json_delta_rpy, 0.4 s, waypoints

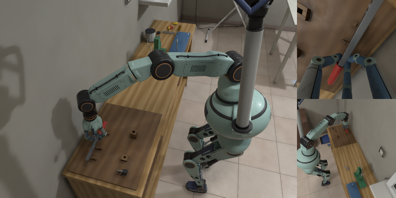R 557 373 75, 0 0 -100, 100 0 0, 7, tips 0 -20 145, 9 4 142, -1 4 144. Base. Camera 90 969 1018, 21 -68 -70, -96 -28 -2

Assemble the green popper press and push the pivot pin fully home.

{"arm": {"position": {"x": -0.1, "y": -0.4, "z": 1.3}, "grip": 0.04, "thumb": {"thumb_x": 0.0, "thumb_y": 18.4, "thumb_z": -9.3}, "index": {"index_x": -16.0, "index_y": -8.6, "index_z": -11.4}, "middle": {"middle_x": 19.4, "middle_y": -14.2, "middle_z": -17.0}}, "base": {"forward": 0.0, "left": -27.9, "turn_left": 0.0}}
